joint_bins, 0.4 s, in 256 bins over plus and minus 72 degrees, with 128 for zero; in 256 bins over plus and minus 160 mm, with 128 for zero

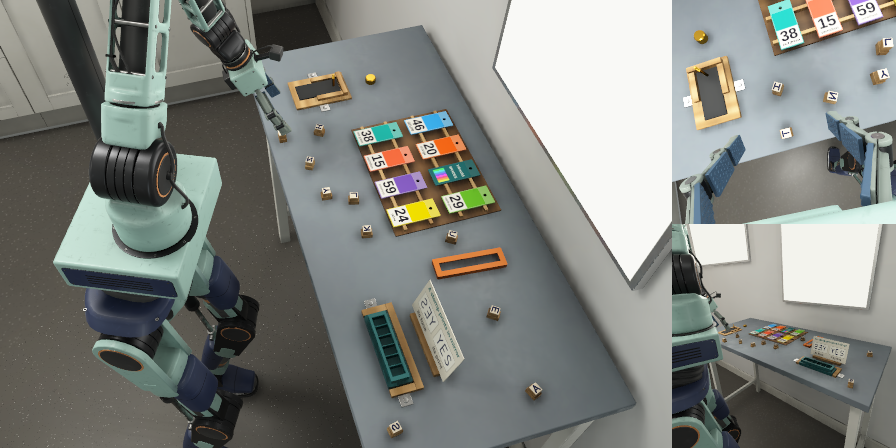R joints -86 34 1 123 -61 25 121, 156 441 102, 38 15 -91, 38 -92 1, 115. Torso joints 434. Base. Camera 448 -629 1199, -9 57 -82, 99 14 0

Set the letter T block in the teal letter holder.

123 135 123 126 121 123 137 99 128 128 128 128
